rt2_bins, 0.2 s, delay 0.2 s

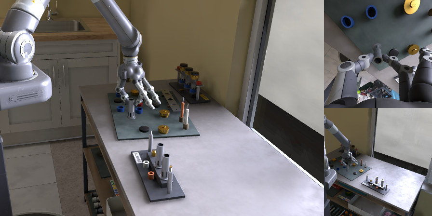R 519 -56 119, 3 -5 -100, 48 -88 5, 19, tips 0 -23 175, 30 114 166, 0 19 177, -30 113 167. Base. Camera -284 -1272 759, 57 71 -42, 80 -60 6

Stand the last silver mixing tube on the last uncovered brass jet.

0 117 93 141 128 128 128 247 128 128 128 128 125 130 128 128 128 128 126 128 128 128 128
